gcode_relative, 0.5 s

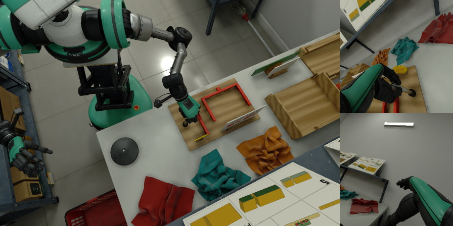R 562 -95 1044, 42 74 -52, 54 26 80, 96, tips 15 -12 123, 21 106 124, 4 106 125, -13 107 122, -28 104 102. L 419 466 941, 1 1 -100, -77 -64 -1, 7, tips 17 -36 123, 23 -55 124, 6 -60 125, -10 -40 63, -21 -39 57. Base. Camera 687 363 1791, -33 3 -94, 9 100 0

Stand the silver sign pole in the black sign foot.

T2 G91 G1 X0.3 Y-0.1 Z11.6 A0.0 B0.0 C0.0 S0.0
T2 M100 (thumb) -1.9 4.0 2.1
T2 M100 (index) 0.2 -0.1 1.1
T2 M100 (middle) 0.4 0.0 0.2
T2 M100 (ring) 0.2 0.2 -3.8
T2 M100 (little) -0.3 -0.3 -3.1
